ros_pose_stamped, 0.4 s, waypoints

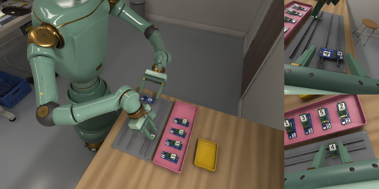R 639 -281 36, 51 3 -86, 4 -100 -1, 34. L 532 -86 33, 6 -88 -47, -100 -7 -1, 81. Camera 785 -662 732, -30 60 -74, 89 45 0
right_pose: {position: {x: 0.6390, y: -0.2809, z: 0.0356}, orientation: {x: -0.963, y: -0.018, z: -0.267, w: 0.010}}
right_gripper: {position: 0.0336}
left_pose: {position: {x: 0.5321, y: -0.0859, z: 0.0335}, orientation: {x: 0.624, y: -0.587, z: 0.378, w: 0.351}}
left_gripper: {position: 0.0810}

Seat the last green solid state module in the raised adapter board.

right_pose: {position: {x: 0.6382, y: -0.2808, z: 0.0222}, orientation: {x: -0.963, y: -0.018, z: -0.268, w: 0.010}}
left_pose: {position: {x: 0.5318, y: -0.0862, z: 0.0215}, orientation: {x: 0.623, y: -0.588, z: 0.377, w: 0.352}}
